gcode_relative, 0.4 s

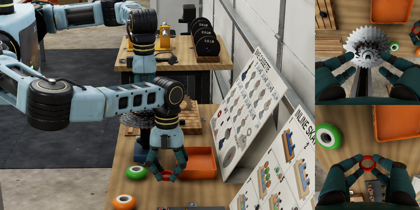R 504 -257 46, -1 0 -100, 99 -14 -1, 19, tips 19 -17 130, 19 18 130, -19 17 130, -19 -16 130. L 445 -51 177, 0 1 -100, 0 -100 -1, 51, tips 18 33 117, 19 -34 117, -19 -33 117, -19 33 117. Base. Camera 502 -1459 682, -1 94 -35, 100 1 -2

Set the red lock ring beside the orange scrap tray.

T1 G91 G1 X0.4 Y-1.6 Z-20.6 A0.3 B0.0 C-0.7 S4.6
T2 G91 G1 X-0.2 Y0.0 Z-6.6 A0.0 B0.0 C0.0 S50.2
